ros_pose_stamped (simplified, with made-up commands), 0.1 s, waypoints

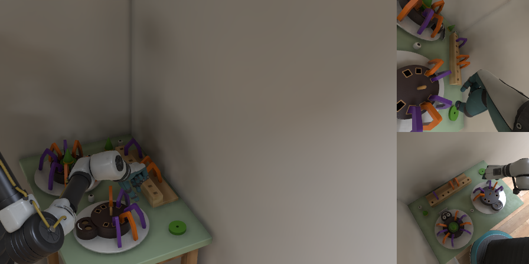R 385 -401 131, 19 -33 -92, 92 39 5, 13, tips 14 27 124, 15 67 125, 7 43 68, -10 41 60, -22 40 54. Base. Camera -668 -1060 1156, 77 35 -54, 45 -89 7
pose: {position: {x: 0.3846, y: -0.4010, z: 0.1307}, orientation: {x: 0.547, y: 0.814, z: -0.087, w: 0.174}}
gripper: {position: 0.0131}
thumb: {thumb_x: 0.0143, thumb_y: 0.0269, thumb_z: 0.1243}
index: {index_x: 0.0150, index_y: 0.0671, index_z: 0.1254}
middle: {middle_x: 0.0066, middle_y: 0.0429, middle_z: 0.0681}
ring: {ring_x: -0.0100, ring_y: 0.0411, ring_z: 0.0598}
little: {little_x: -0.0220, little_y: 0.0403, little_z: 0.0545}
base: {forward: 0.0000, left: 0.0000, turn_left: 0.000}

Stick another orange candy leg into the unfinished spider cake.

pose: {position: {x: 0.4417, y: -0.3855, z: 0.1414}, orientation: {x: 0.482, y: 0.861, z: -0.060, w: 0.150}}
gripper: {position: 0.0132}
thumb: {thumb_x: 0.0144, thumb_y: 0.0264, thumb_z: 0.1243}
index: {index_x: 0.0150, index_y: 0.0668, index_z: 0.1254}
middle: {middle_x: 0.0065, middle_y: 0.0439, middle_z: 0.0695}
ring: {ring_x: -0.0100, ring_y: 0.0410, ring_z: 0.0646}
little: {little_x: -0.0209, little_y: 0.0391, little_z: 0.0585}
